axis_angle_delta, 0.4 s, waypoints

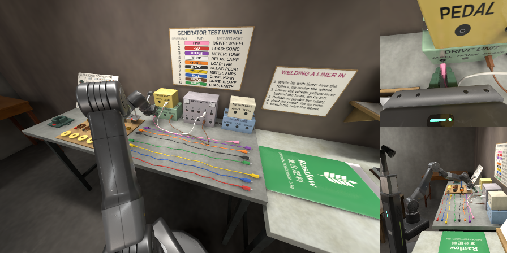R 663 -415 50, 31 -53 -79, -87 -50 0, 15. Base. Head -42 34. Camera -103 -60 500, 61 -55 -57, -67 -74 0

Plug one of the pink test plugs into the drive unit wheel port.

position: 0.8 -1.3 0.0; rotation: -0.68 -0.63 0.37 0.2; gripper: 0.0
base: 0.0 0.0 0.0
